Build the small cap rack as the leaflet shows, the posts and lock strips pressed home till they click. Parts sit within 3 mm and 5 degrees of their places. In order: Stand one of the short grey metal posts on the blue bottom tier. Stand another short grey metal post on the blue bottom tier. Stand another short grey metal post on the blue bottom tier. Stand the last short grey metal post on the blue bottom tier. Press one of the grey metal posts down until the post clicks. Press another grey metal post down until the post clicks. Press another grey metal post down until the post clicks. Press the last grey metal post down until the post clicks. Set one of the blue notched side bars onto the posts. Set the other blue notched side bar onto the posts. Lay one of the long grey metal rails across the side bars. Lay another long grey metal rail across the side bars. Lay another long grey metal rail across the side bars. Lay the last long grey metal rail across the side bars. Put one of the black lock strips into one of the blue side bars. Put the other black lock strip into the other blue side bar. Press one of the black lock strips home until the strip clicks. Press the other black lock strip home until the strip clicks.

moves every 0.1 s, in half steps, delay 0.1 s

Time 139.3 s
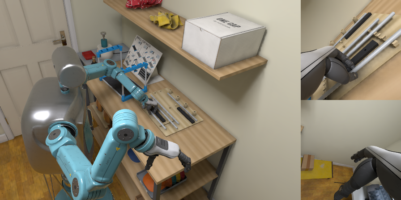C538 R519652361509600500600491499096t515488623i521606624m504606625e458669354 L513773561500600500414500449005t515463624i521443625m504442625e438704593

L500480500
L500476500
L500480500
L500486500
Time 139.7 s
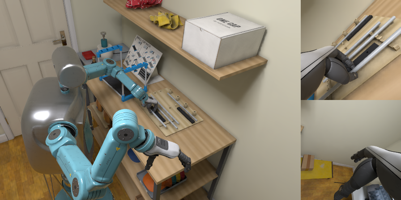C538 R519652361509600500600491499096t515488623i521606624m504606625e458669354 L513769561500600500414500449005t515463624i521443625m504443625e437703594

L500492500
L500496500
hold
hold
hold
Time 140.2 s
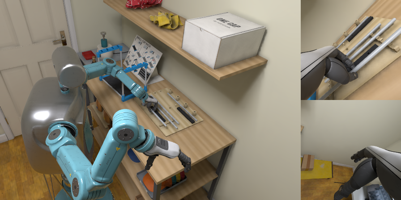C538 R519652361509600500600491499096t515488623i521606624m504606625e458669354 L513768561500600500414500449005t515463624i521443625m504443625e437702594

L500474500
L500446500e498472507
L501420502502498499500e497462509
L499406503e498460507
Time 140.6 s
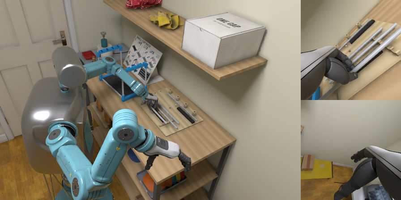C538 R519652361509600500600491499096t515488623i521606624m504606625e458669354 L513758561501600500414501448005t515463624i521443625m504443625e437697595

L499396504501498497500e494460508
L498394507e490458509
L497396509e492458507
L496396514502498499500t501486495m500506497e495458504
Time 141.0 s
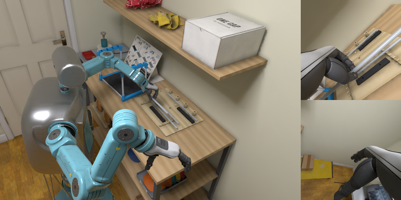C538 R519652361509600500600491499096t515488623i521606624m504606625e458669354 L513736562502600501415502448005t515463624i521443625m504443625e435689597

L495398518503498497500e491460505
L493398523503498497500
L488402533503498497500
L483408545503496497500
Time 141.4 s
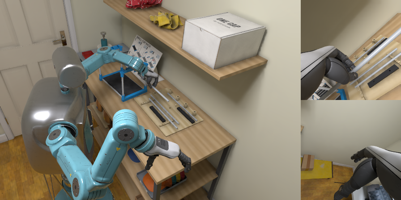C538 R519652361509600500600491499096t515488623i521606624m504606625e459669354 L511715567504600503416505446005t515463624i521443625m504443625e432681599

L480420561503496497500
L474434576503496495500
L467456585503496495500
L463472592505496496500
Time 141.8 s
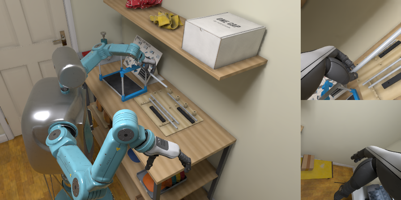C538 R519652361509600500600491499096t515488623i521606624m504606625e459669354 L506701582507600505418509444005t515463624i521443625m504443625e423678603

L461486595503498497500
L460494595503498497500
L455502595503498497500
L453506595503496497500
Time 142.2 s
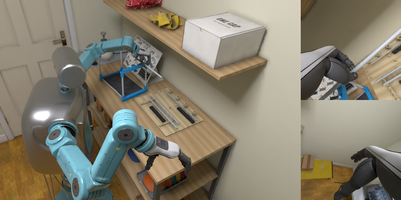C538 R519652361509600500600491499096t515488623i521606624m504606625e458669354 L499699600509599507419512443005t515463624i521443625m504443625e412680606

L453508595503496497500
L453508593503498497500
L452508591503498497500
L452508591503498497500
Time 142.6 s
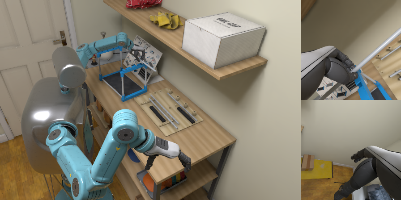C538 R519652361509600500600491499096t515488623i521606624m504606625e458669354 L488701623512599510420515442005t515463624i521443625m504443625e394684608

L453508593503498497500
L451508594
L450508592501498497500
L452508591503498497500
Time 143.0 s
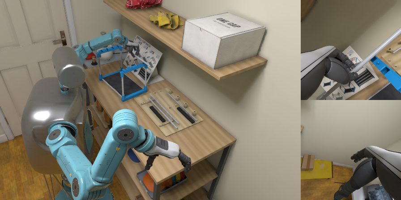C538 R519652361509600500600491499096t515488623i521606624m504606625e458669354 L477702642513598511421517441005t515463624i521443625m504443625e385685607

L456510590503496497500
L460514585503496497500
L471522564e492508501
L480528540e492508501
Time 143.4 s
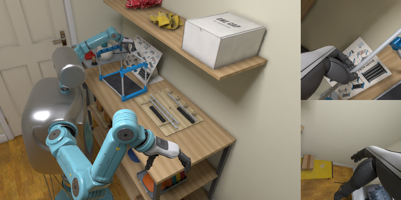C538 R519652361509600500600491499096t515488623i521606624m504606625e459669354 L469706660515598513423520440005t515463624i521443625m504443625e383686607

L492520520502500499500e494504500
Le496502501
hold
hold
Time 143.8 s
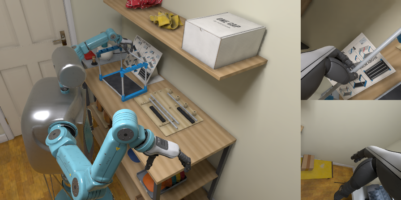C538 R519652361509600500600491499096t515488623i521606624m504606625e458669354 L468708662516598514423521440005t515463624i521443625m504443625e382686606

hold
L499502498
L501508497499502498500
L502512499497502499500
L502516499497502499500
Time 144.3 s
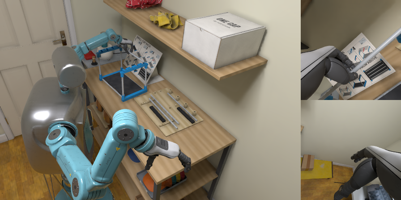C538 R519652361509600500600491499096t515488623i521606624m504606625e458669354 L468709662516598514422521440005t515463624i521443625m504443625e381687606

L501518497
L499516498
L500512500
L500510500t500490497i499508497m501504498
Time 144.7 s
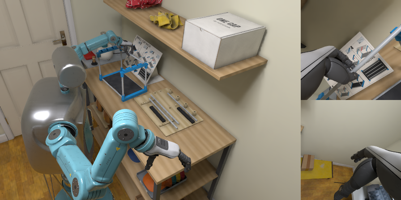C538 R519652361509600500600491499096t515488623i521606624m504606625e458669354 L469712661517598512422521441005t515463624i521443625m504443625e381687606

Lt500497499i500502499m500501499
Lt500501500i500499500m500499500
Lt500501500i500498500m500498500
Lt500501500i500498500m500498500
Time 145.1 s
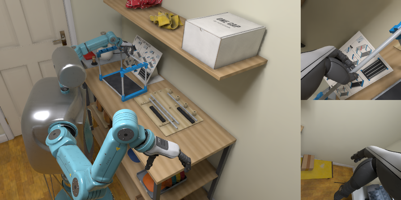C538 R519652361509600500600491499096t515488623i521606624m504606625e458669354 L469714662517598512422521441008t515465624i521443625m504442624e380687606

Lt500502500i500497500m500497500
Lt500505500i500494500m500494500
Lt500506500m500495501
Lt500504500i500496500m500496501
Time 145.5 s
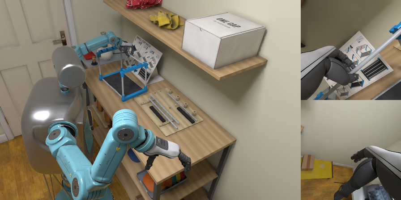C538 R519652361509600500600491499096t515488623i521606624m504606625e458669354 L469714661517598512422521441016t515469624i521438625m504437624e380687606

hold
hold
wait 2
L500480500t500499500i500501500m500501500
L502458499
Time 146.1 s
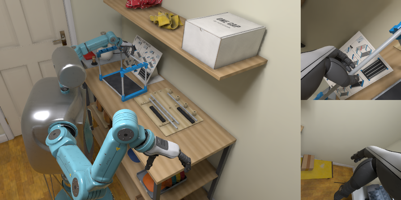C538 R519652361509600500600491499096t515488623i521606624m504606625e458669354 L469713661517598512422521441021t515471624i521435625m504435625e381687606

L508448491497502503500
L518450477494504508500
L536458455495506510500
L548468434494506508500
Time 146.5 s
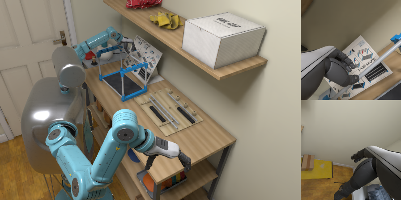C538 R519652361509600500600491499096t515488623i521606624m504606625e458669354 L471703658514599509420517442019t515471624i521436625m504436625e387685607

L556480421494506508500
L557488416496504508500
L558498414496504506500
L558504414496502506500
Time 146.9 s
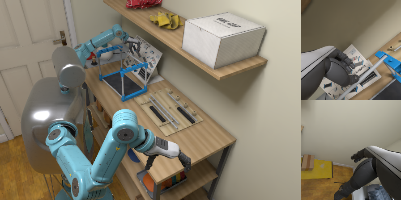C538 R519652361509600500600491499096t515488623i521606624m504606625e458669354 L482699641508599506418510444019t515471624i521436625m504436625e395683608

L556512414496502506500
L554518415497502503500
Re500498500 L552524414497504503500e539492496
L552528414497504503500e543490496
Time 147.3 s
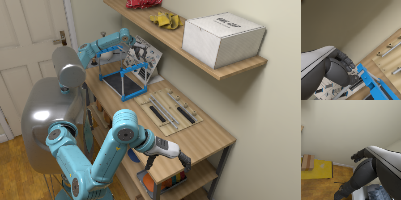C538 R519652361509600500600491499096t515488623i521606624m504606625e458669354 L492701625505600504417506445019t515471624i521436625m504436625e402683608

L550530416497502503500
L546536422
L536532436499502503500
L525526454
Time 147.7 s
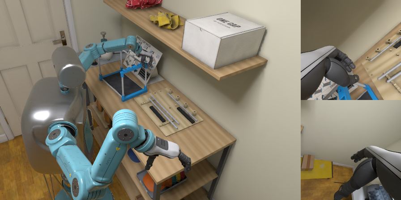C538 R519652361509600500600491499096t515488623i521606624m504606625e458669354 L504709606503600502415503447019t515471624i521436625m504436625e413682606

L513514475
hold
L500500500
hold
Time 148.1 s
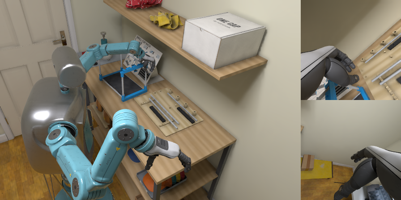C538 R519652361509600500600491499096t515488623i521606624m504606625e458669354 L506711601502600502415503447019t515471624i521436625m504436625e415682605

hold
L500500500e498492501
Le496484501
Re500498500 Le496478499
Re500498500 Le496476499
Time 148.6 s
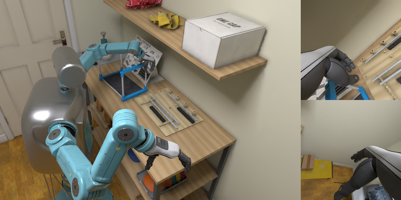C538 R519652361509600500600491499096t515488623i521606624m504606625e458669354 L506711601502600501415503447019t515471624i521436625m504436625e415681605

Le495478497
Le497478497
Le497478497
Le494472496
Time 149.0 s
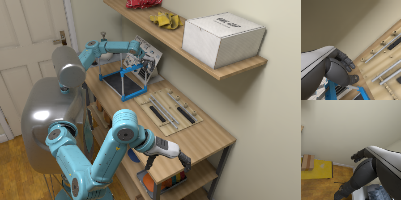C538 R519652361509600500600491499096t515488623i521606624m504606625e458669354 L506711601502600501415503447019t515471624i521436625m504436625e414675605

hold
hold
hold
hold
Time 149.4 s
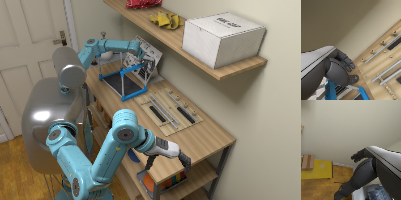C538 R519652361509600500600491499096t515488623i521606624m504606625e459669354 L506711601502600501415503447019t515471624i521436625m504436625e413672604

L515516482
L532534464
L546552449
L550566440498502501500
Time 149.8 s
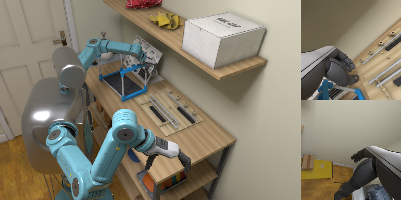C538 R519652361509600500600491499096t515488623i521606624m504606625e459669354 L512718595502600502415503447019t515471624i521436625m504436625e419672603

L548574436
L547578436499500503500
L543582438e567510472
L541584438e563518467
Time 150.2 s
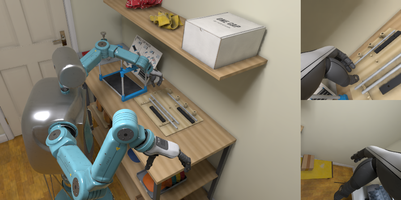C538 R519652361509600500600491499096t515488623i521606624m504606625e459669354 L522734581500600501415501448019t515471624i521436625m504436625e433674597

L538584441e560526466
L536586442500502500500e561530461
L533588445
L528588449
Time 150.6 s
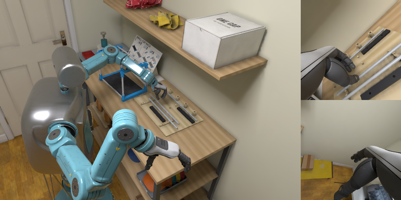C538 R519652361509600500600491499096t515488623i521606624m504606625e458669354 L528750570500600501414500448019t515471624i521436625m504436625e443678591

L521576462498500501500
L513558475
L507532489
hold
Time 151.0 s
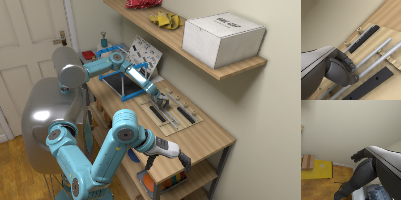C538 R519652361509600500600491499096t515488623i521606624m504606625e458669354 L532765563499600500414499448019t515471624i521436625m504436625e452687583

L500500500
hold
hold
L501508502
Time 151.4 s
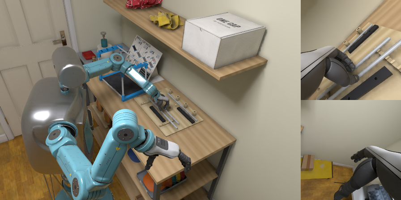C538 R519652361509600500600491499096t515488623i521606624m504606625e458669354 L532765563500600500414500448019t515471624i521436625m504436625e452687583

L499518503
L498530501e504512494
L500538500e506516492
L502532499e506514492
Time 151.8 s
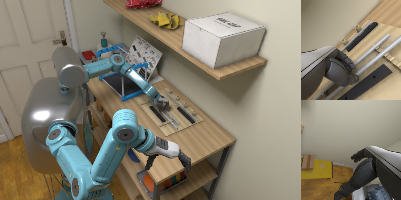C538 R519652361509600500600491499096t515488623i521606624m504606625e458669354 L532771563500600500414500448019t515471624i521436625m504436625e453690582

L500520500
L498512501
L498512501t500498500i500502500m500501500
Lt500496500i500504500m500503501
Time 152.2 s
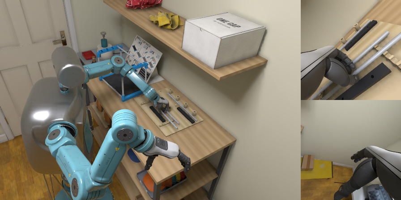C538 R519652361509600500600491499096t515488623i521606624m504606625e458669354 L533772563501600501414501448018t515470624i521437625m504438624e454691582

Lt500496500m500503501
L496512499t500496500i500504500m500503501
Lt500501500i500504500m500503501
Li500504500m500503501
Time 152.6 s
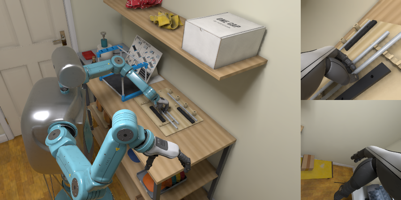C538 R519652361509600500600491499096t515488623i521606624m504606625e458669354 L533772563501600501414501448010t515468624i521441625m504443625e454691582

Li500504500m500498501
Li500504500
Li500505500
Lt501496499i500502499m500501500
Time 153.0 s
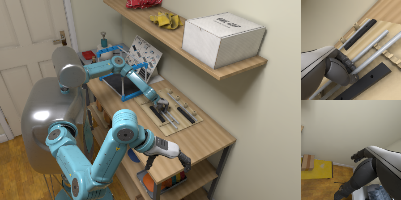C538 R519652361509600500600491499096t515488623i521606624m504606625e458669354 L532773563500600500414500448010t515469624i521444626m504444625e454691582

Lt501490497i500505497m500503499
Lt501484495i499509495m500505498
hold
L500498500
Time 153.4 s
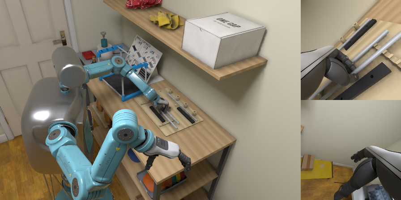C538 R519652361509600500600491499096t515488623i521606624m504606625e458669354 L532773563500600500414500448007t515467624i521445625m504445625e454691582

L498492501
L500482500m501505498
L500476500i500508497
L500478500
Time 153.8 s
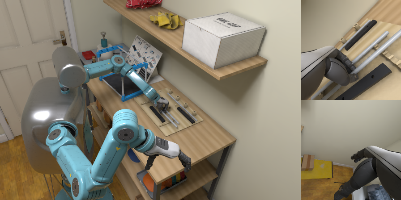C538 R519652361509600500600491499096t515488623i521606624m504606625e458669354 L532770563500600500414500448007t515467624i521446624m504445625e453690582

L500484500
L500490500
hold
hold
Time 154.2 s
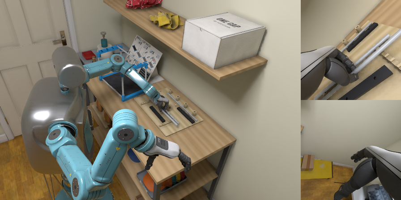C538 R519652361509600500600491499096t515488623i521606624m504606625e458669354 L532768563500600500414500448007t515467624i521445625m504445625e453689583

hold
L500474500
L500444500
L499418503e489452510
L497406505502500499500
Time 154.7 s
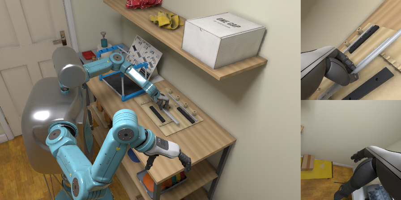C538 R519652361509600500600491499096t515488623i521606624m504606625e458669354 L532760563500600500414500448007t515467624i521445625m504445625e451683585

L496396508502498499500
L492396509
L490394514500498500500e473452515
L489396518501498497500t502486496m500506497e474452511
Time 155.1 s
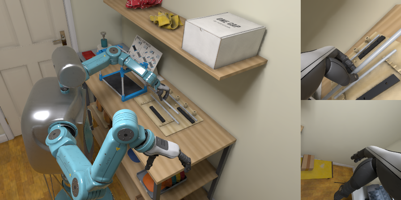C538 R519652361509600500600491499096t515488623i521606624m504606625e458669354 L531739565500600501415501448007t515467624i521445625m504445625e446673588

L485398524
L481402532502498499500
L473406540502498499500
L467414549502498499500
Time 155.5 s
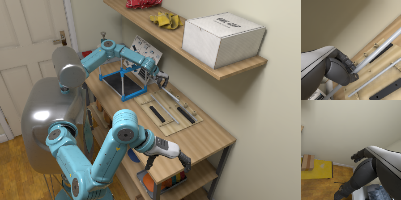C538 R519652361509600500600491499096t515488623i521606624m504606625e458669354 L528717571502600502416503446007t515467624i521445625m504445625e439666591

L459424560502498499500e447478526
L453436568502498499500
L445452575503496497500
L442466580
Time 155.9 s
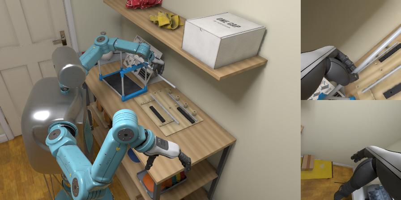C538 R519652361509600500600491499096t515488623i521606624m504606625e458669354 L518702584503600503416504445007t515467624i521445625m504445625e427664598

L439476583502496499500
L436484582502498499500i499507498m500506497
L434494582504498499500
L432500581503498497500
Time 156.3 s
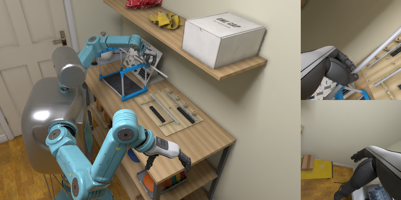C538 R519652361509600500600491499096t515488623i521606624m504606625e458669354 L507698599504600505418506444007t516467624i521445625m504445625e416668603

L432504581503496497500
L431506579503496497500t500486495i500509496
L429508580504498499500
L429510580504498499500
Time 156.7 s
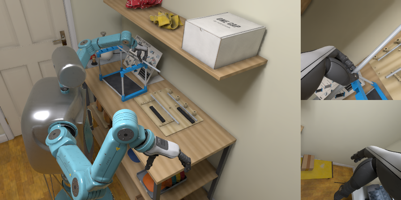C538 R519652361509600500600491499096t515488623i521606624m504606625e458669354 L493698616507600507419510442006t516467624i520445625m504446624e401677607

L429512578503496497500
L429512578505496496500
L429512578505496496500e451544493
L428512576505498496500e457546491
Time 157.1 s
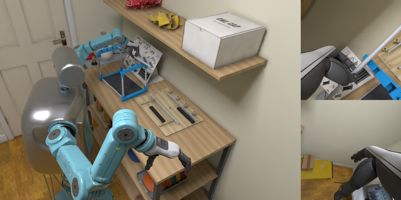C538 R519652361509600500600491499096t515488623i521606624m504606625e458669354 L476701635509599511421514441006t516467624i521445625m504446624e385688607

L430514575505498496500e463544491
L435516572505496496500e467536490
L449522557505496496500t499486496i500508498m501506497e473532490
L468524536505496496500
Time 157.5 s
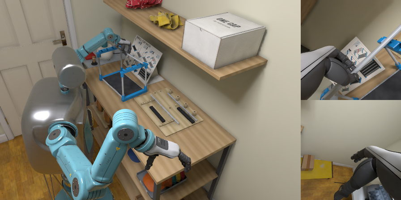C538 R519652361509600500600491499096t515488623i521606624m504606625e458669354 L462704651512598514422518440006t516467624i521445625m504446624e378697605

L485518518
hold
L500500500502500499500
hold
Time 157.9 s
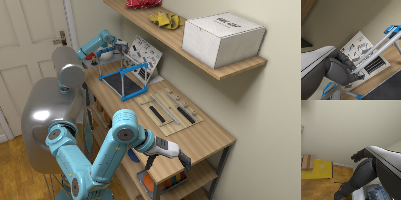C538 R519652361509600500600491499096t515488623i521606624m504606625e458669354 L459707654513598516423520439007t515467624i522445626m504445624e376699604

L500500500
L500502500498500501500
L500502500495502497500
L500504500494504496500
